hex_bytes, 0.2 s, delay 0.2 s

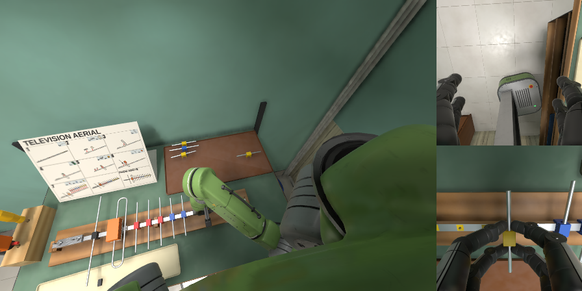R -48 679 183, 0 100 2, -97 0 -25, 2, tips 19 -9 146, 18 9 145, -18 9 145, -18 -9 146. L -485 629 -310, 0 100 0, -15 0 99, 126, tips 18 74 147, 18 -74 147, -18 -74 147, -18 74 147. Base. Head -25 55. Camera 764, 0 82 57, 100 0 0

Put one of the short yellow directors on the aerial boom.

7FF80C80A800800800FFF7F48167FF800800800800800800800800800800800800800800800000800800800800800800800800800800800800800800800800800
